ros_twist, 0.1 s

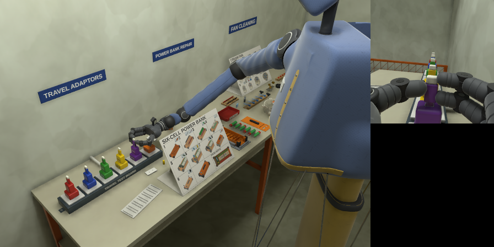R 828 -249 160, 62 78 1, 78 -62 3, 12, tips 0 -19 158, 15 15 159, -15 16 159. Base. Camera 441 1088 1134, 7 -84 -54, -100 -7 -1

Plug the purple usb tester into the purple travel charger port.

twist: {linear: {x: 0.000, y: 0.002, z: -0.015}, angular: {x: 0.00, y: 0.00, z: 0.00}}
gripper: {position: 0.000}
thumb: {thumb_x: 0.000, thumb_y: 0.020, thumb_z: -0.005}
index: {index_x: 0.000, index_y: -0.011, index_z: -0.006}
middle: {middle_x: 0.000, middle_y: -0.015, middle_z: -0.007}
cmd_vel: {linear: {x: 0.000, y: 0.000}, angular: {z: 0.00}}
